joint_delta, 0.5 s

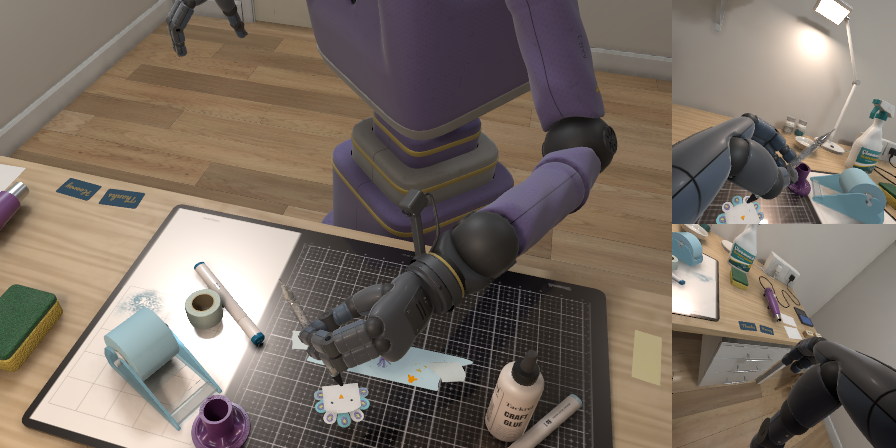R joints 101 12 -92 117 53 -98 103, 458 13 900, 0 0 -100, 100 0 0, 83, tips 17 -11 104, 26 92 107, 7 92 107. L joints 3 36 28 94 63 -26 37, 548 564 845, 80 -42 -42, -55 -80 -24, 3, tips 17 -31 105, 26 -49 106, 7 -49 106. Torso joints 239. Camera 697 884 1338, -34 -64 -69, -88 47 0

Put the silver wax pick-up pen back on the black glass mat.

L424601490538616465367497t505469484i500522487m500513493
